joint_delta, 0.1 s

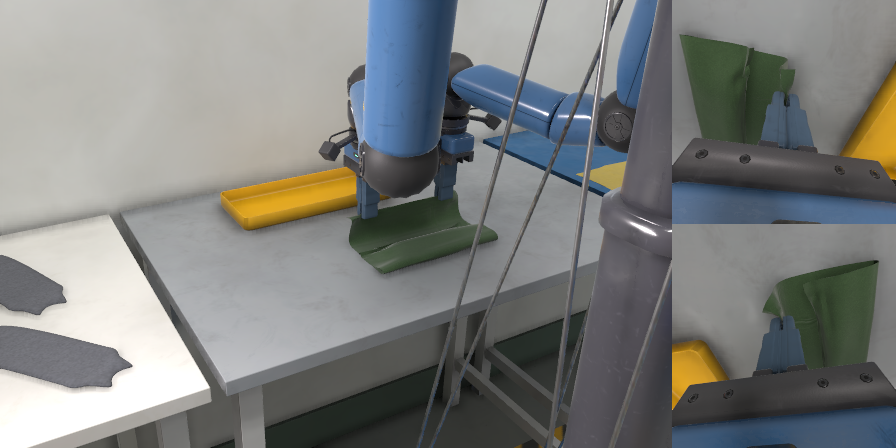R joints -15 0 99 0 -98 -73, 428 -120 62, 1 0 -100, -100 3 -1, 2. L joints -26 5 93 0 -97 -66, 433 46 61, 1 0 -100, 100 -2 1, 4. Torso joints 772. Base. Camera -506 643 574, 78 -44 -44, -49 -87 0

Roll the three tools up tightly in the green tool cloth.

R465417614489487533498 L459417622487482538496
